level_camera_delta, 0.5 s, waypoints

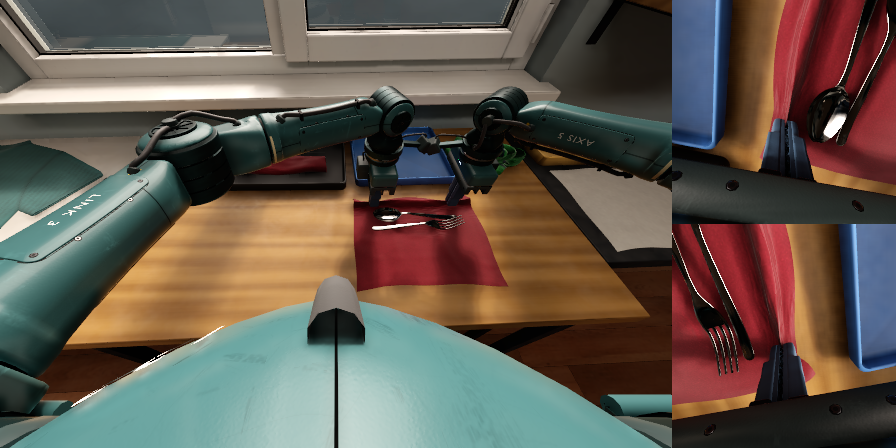R 266 412 400, 0 100 3, -3 -3 100, 2. L 86 411 397, 0 100 3, 3 3 -100, 2. Base. Head 0 52. Camera 432, 0 78 62, 100 0 0

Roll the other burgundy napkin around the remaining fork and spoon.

R500484488513500500498 L499482490512500500498 B500500500 E500500
